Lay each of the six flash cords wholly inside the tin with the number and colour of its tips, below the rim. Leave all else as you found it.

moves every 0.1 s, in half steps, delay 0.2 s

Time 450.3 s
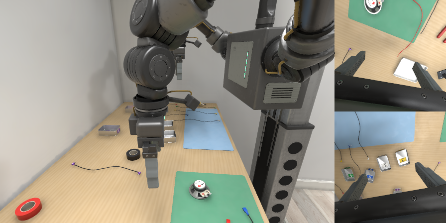C522 R512535450500600500501500400110e517450511 L492563329500600500501500400110e542463305

hold
L504484500
L509460501
L515440501
L520428501
L518426502
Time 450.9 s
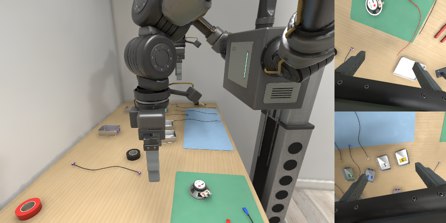C522 R512535449500600500501500400110e517450511 L493557329500600500501500400110e544461305

L515434501
L510456498
hold
L500498500
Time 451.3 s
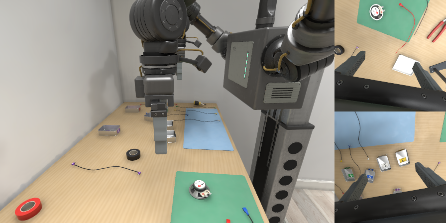C522 R512535450500600500501500400110e517450511 L497542329499600500501500400110e552453306

hold
hold
R501494502 L500494500
R501482502e500482500 L500482500e499484498
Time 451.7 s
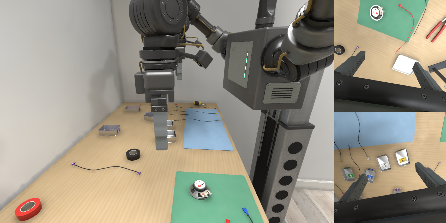C522 R512535449500600500501500400110e517450511 L497541329500600500501500400110e553452306

R500466500e500464500 L500466500e499468498
R502454499e502456499 L501454502e502456499
R502448499e504454500 L503450501e503454503
R500452500e503456501 L500452500e503456501
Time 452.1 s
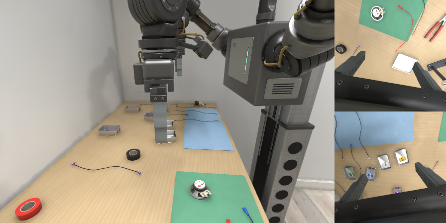C522 R512529450500600500501500400110e517446511 L497536329500600500501500400110e553448306

R500458500e500458500 L500458500e500458500
R501462502e498460501 L500462500e499460498
R500464500e497460499 L500464500e499460498
R500474500e493468498 L500472500e497466497
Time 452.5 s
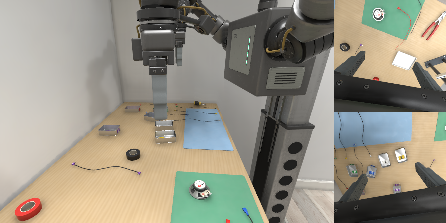C522 R513519450500600500501500400110e518436511 L497526329500600500501500400110e553439307

R500488500
hold
hold
hold
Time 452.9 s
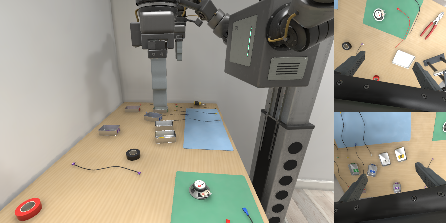C522 R513515450500600500501500400110e517429511 L497521329500600500501500400110e553432306

hold
B499500501
B493500509
B482500522
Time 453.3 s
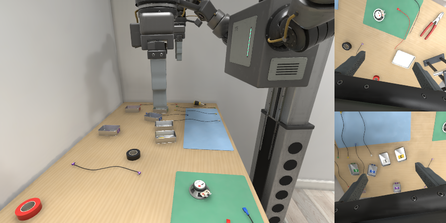C522 R512515450500600500501500400110e517430511 L497521329500600500501500400110e553432306

L507498497 B470499536
B459498550
L518494496 B451497559
R509496496 B444497566
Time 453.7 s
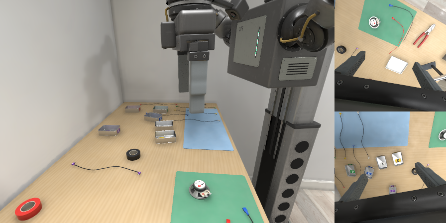C522 R520515442501600500509500400110e520430505 L515522321501600500509500400110e568432303

B442496569
L500498504 B440496572
B442496569
B445497564
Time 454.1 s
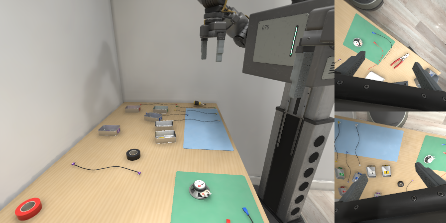C522 R547515426500600500530500405110e532430488 L567522306500600500530500404110e620432300

B453497556
B462498545
L490500502 B472499532
R488504502 B483499518
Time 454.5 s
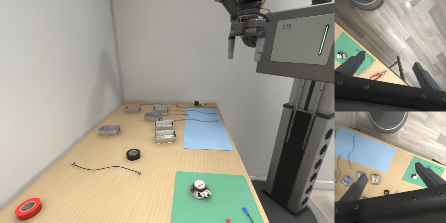C522 R571514418499600500546500411110e547430474 L612521303499600500545500411110e671432308

R488504502 L487502500 B496499508
L489502500 B508499505
B519500511
B530500520
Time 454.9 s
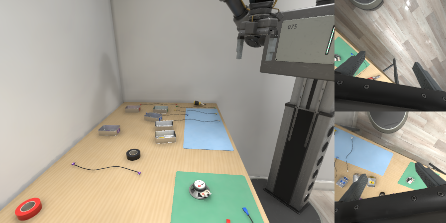C522 R579514417499600500551500414110e552430471 L627521305499600500551500414110e686432313

L500504494 B539500525
B547501530
B554502535
B560502537
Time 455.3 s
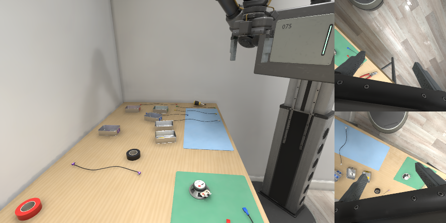C522 R570514407500600500555500416110e541430460 L623521297500600500555500416110e681432307

B564502537
B566502539
B566502539
B565503538
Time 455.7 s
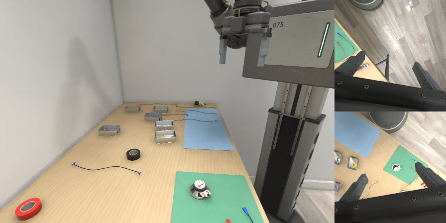C522 R552515379500600500565500424110e520430432 L618521276500600500564500423110e676432295

B561502536
B556502532
R503498503 B550502529
B542502524
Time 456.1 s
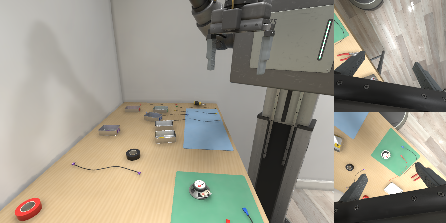C522 R538515350500600500573500431110e499430400 L614522255500600500572500431110e670432282

B532501517
L501496504 B523501511
R503498507 B512501506
B504501499
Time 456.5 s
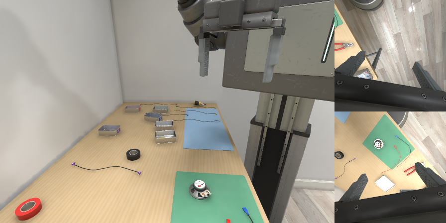C522 R531515332500600500577500437110e488430376 L614522243500600500577500436110e668432272

B501501489
L502498506 B503500478
R496500501 L496500501 B505500468
B507500459
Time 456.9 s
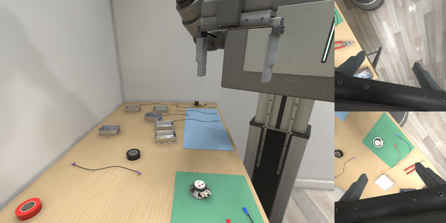C522 R530514332500600500577500436110e486430374 L611521242500600500576500435110e665432269

L492502496 B509500450
B510500440
B511500434
R500498504 L500498504 B512500428
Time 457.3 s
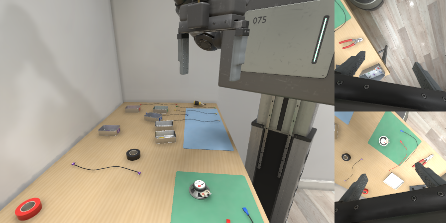C522 R519515339500600500567500426110e482430386 L587522239500600500567500426110e647432260

B513500425
B513499421
B514499420
L499498503 B514499420
